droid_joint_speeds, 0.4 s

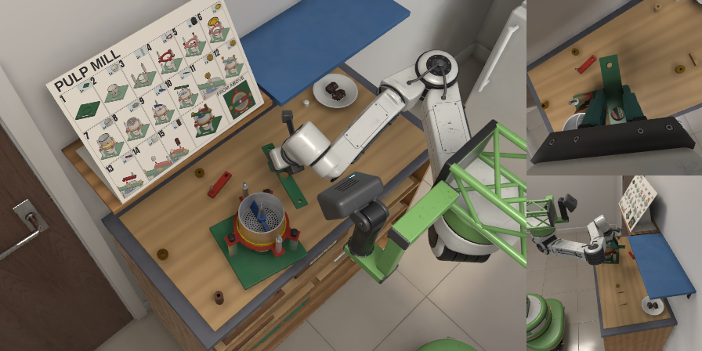R joints 46 102 -91 140 72 -87 -66, 779 86 227, 43 -7 -90, -29 -95 -7, 31. Torso joints 399. Base. Camera 259 621 1359, 39 -36 -85, -67 -74 0

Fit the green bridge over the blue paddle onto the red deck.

[-0.51, 0.13, 0.17, -0.12, 0.27, -0.14, 0.21, 0.99, 0.000, 0.000, 0.000, 0.000]
